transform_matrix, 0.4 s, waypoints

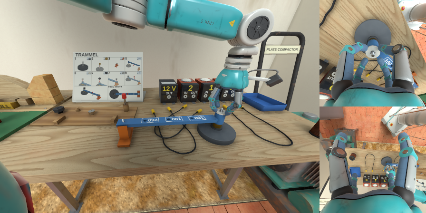R 422 -268 415, 0 0 -100, 0 100 0, 126, tips 0 -73 123, 72 0 123, 0 72 123, -72 0 123. L 528 66 105, 0 0 -100, -73 -68 0, 37, tips 0 25 123, 24 0 123, 0 -26 123, -25 0 123. Base. Head 36 28. Camera 150 53 278, 71 52 -47, 59 -81 0
right matrix: -1.000 0.000 -0.002 0.422 0.000 1.000 0.002 -0.268 0.002 0.002 -1.000 0.415; gripper: 0.126; thumb: 0.000 -0.073 0.123; index: 0.072 0.000 0.123; middle: 0.000 0.072 0.123; ring: -0.072 0.000 0.123
left matrix: 0.681 -0.732 0.000 0.528 -0.732 -0.681 0.001 0.066 -0.001 -0.001 -1.000 0.105; gripper: 0.037; thumb: 0.000 0.025 0.123; index: 0.024 0.000 0.123; middle: 0.000 -0.026 0.123; ring: -0.025 0.000 0.123
base: 0.000 0.000 0.000
head: 0.627 0.489

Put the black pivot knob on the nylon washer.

left matrix: 0.681 -0.732 0.000 0.514 -0.732 -0.681 0.001 0.097 -0.001 -0.001 -1.000 0.175; gripper: 0.055; thumb: 0.000 0.034 0.123; index: 0.035 0.000 0.123; middle: 0.000 -0.034 0.123; ring: -0.034 0.000 0.123
